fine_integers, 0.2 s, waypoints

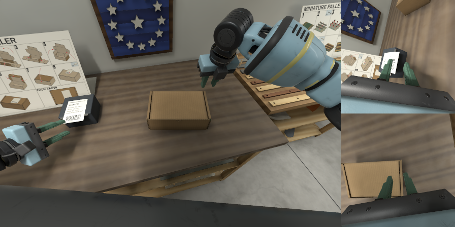R 602 -107 163, 23 5 -97, 24 -97 0, 30. L 408 389 102, 84 -27 -48, -53 -14 -84, 31. Base. Head 4 53. Camera 185 5 511, 61 4 -80, 7 -100 0
60177,-10663,16265,-30740,-3698,-3606,3002,40773,38897,10216,-16590,16769,-12506,3091,0,0,0,713,9191

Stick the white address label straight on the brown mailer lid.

60167,-10621,16268,-30749,-3687,-3610,3002,41807,39157,8730,-15566,16327,-12738,3091,-6,9,3,736,9183
